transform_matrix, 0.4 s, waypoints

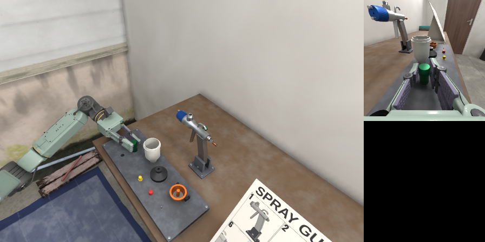R 646 141 878, 33 -92 -21, -94 -33 0, 24. Base. Camera 479 -380 1466, 45 60 -67, 83 -56 5
matrix: 0.071 -0.942 0.327 0.646 -0.193 -0.334 -0.922 0.141 0.979 0.002 -0.206 0.878; gripper: 0.024
base: 0.000 0.000 0.000

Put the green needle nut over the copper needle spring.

matrix: 0.071 -0.942 0.327 0.646 -0.194 -0.334 -0.922 0.141 0.979 0.002 -0.206 0.878; gripper: 0.016
